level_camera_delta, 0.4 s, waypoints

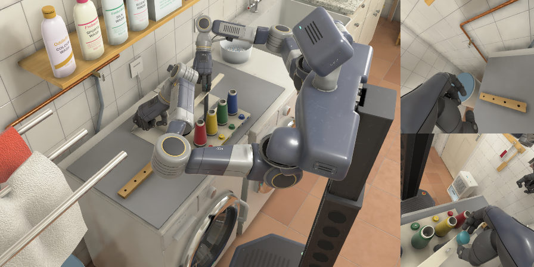R 26 998 1308, 0 100 -1, -4 -1 -100, 32, tips 15 23 124, 24 71 126, 6 70 125, -10 41 66, -21 39 60. L -163 930 985, 0 100 0, 99 0 16, 18, tips 17 -24 107, 17 -70 108, 6 -43 74, -10 -40 66, -21 -39 60. Base. Camera 1229, 0 70 72, 100 0 0

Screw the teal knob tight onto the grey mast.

R499499499501465499501t500500500r500500500l500500500 L500499499500500500501t500500500i500499499m500500499r500500499l500500500 B500500500
